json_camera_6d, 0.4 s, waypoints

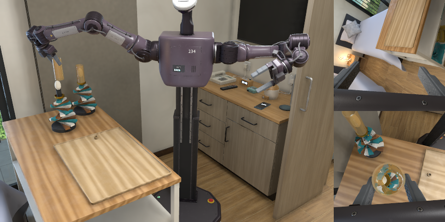R -639 -281 1880, 31 63 71, 80 24 -55, 51. L 397 -125 1438, -86 50 12, 39 49 78, 110. Base. Camera 951, 0 -91 -41
{"right": {"position": [-0.639, -0.281, 1.880], "rotation": [0.522, -0.738, 0.428, 0.797, 0.242, -0.554], "gripper": 0.051}, "left": {"position": [0.397, -0.125, 1.438], "rotation": [-0.331, -0.715, 0.616, 0.394, 0.488, 0.779], "gripper": 0.110}, "base": [0.000, 0.000, 0.000]}

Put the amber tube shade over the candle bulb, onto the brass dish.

{"right": {"position": [-0.662, -0.285, 1.905], "rotation": [0.523, -0.738, 0.427, 0.797, 0.246, -0.551], "gripper": 0.048}, "left": {"position": [0.396, -0.125, 1.438], "rotation": [-0.332, -0.715, 0.615, 0.395, 0.487, 0.779], "gripper": 0.110}, "base": [0.000, 0.000, 0.000]}
